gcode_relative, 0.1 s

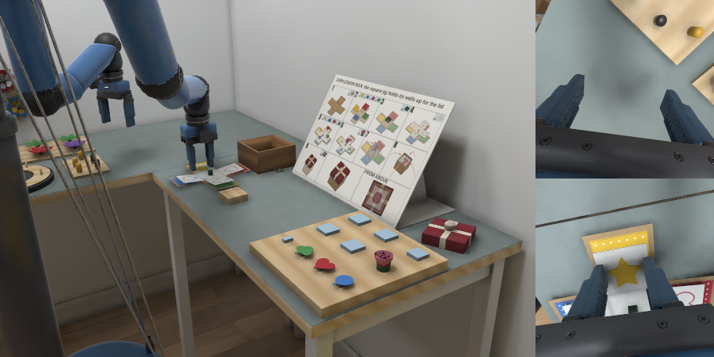R 470 113 18, 0 0 -100, 97 -25 0, 45. L 361 373 128, 0 0 -100, -25 97 0, 94. Base. Camera -368 -1041 533, 64 67 -37, 71 -70 -3

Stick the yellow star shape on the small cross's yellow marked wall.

T1 G91 G1 X0.1 Y0.0 Z2.4
